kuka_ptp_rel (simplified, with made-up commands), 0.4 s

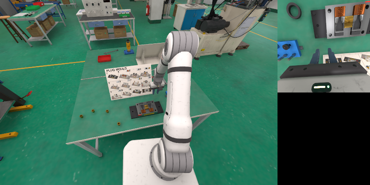R joints 6 38 109 0 32 -13, 564 -52 919, 0 0 -100, -13 99 0, 28. Torso joints 574. Base. Camera 1 144 1601, 64 -5 -76, -8 -100 0

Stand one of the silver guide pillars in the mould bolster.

PTP_REL {A1 8.46, A2 4.40, A3 -10.77, A4 0.60, A5 6.04, A6 -8.98}
